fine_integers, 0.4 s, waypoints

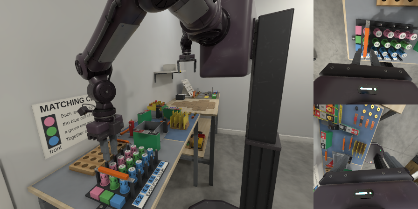R 380 -319 405, 0 0 -100, -82 -57 0, 110. L 291 471 154, -1 0 -100, 21 -98 0, 26. Base. Camera -94 710 407, 59 -78 -22, -80 -59 -5
37985,-31930,40457,27848,-14479,-44,11000,29062,47075,15404,-31238,-3273,86,2575,0,0,0

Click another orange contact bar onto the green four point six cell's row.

38113,-31902,40397,27840,-14479,-61,11000,29165,47123,15971,-31237,-3263,122,2575,3,-15,2
